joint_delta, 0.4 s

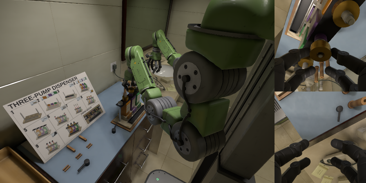R joints 35 -8 92 32 114 155 107, 442 -449 227, 1 1 -100, 88 -47 0, 36, tips 19 -26 147, 18 26 146, -18 27 146, -18 -26 147. L joints -38 -13 77 56 51 -124 -66, 457 -135 215, 19 -32 -93, 87 50 1, 31, tips 18 23 147, 18 -23 147, -18 -16 145, -18 17 145. Torso joints 763. Base. Camera 94 529 650, 37 -77 -52, -88 -48 8

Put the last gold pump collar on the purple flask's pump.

R500500500500500500500501i500500500m500500500r500500500 L500498498502498503498484t500495499i500508498m500500500r500500500 B500500500
